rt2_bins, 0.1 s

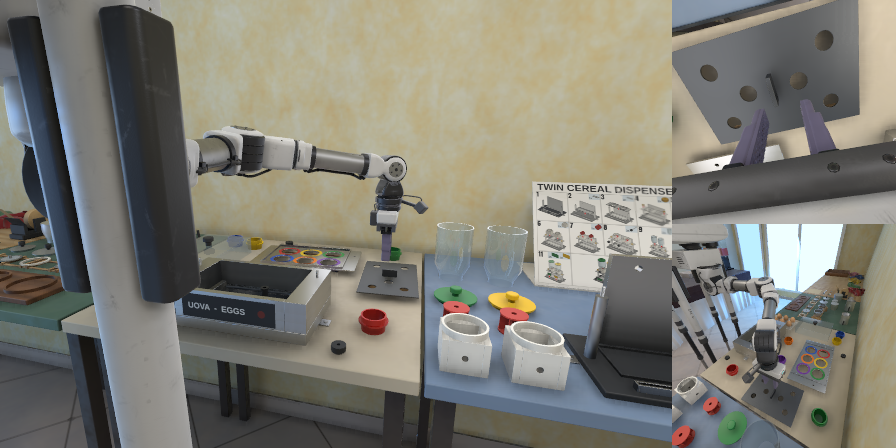R 800 -271 84, -1 0 -100, -100 -1 1, 36. Base. Camera -71 -345 370, 94 23 -23, 24 -97 1

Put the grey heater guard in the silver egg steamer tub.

0 130 126 124 128 128 129 172 128 128 128
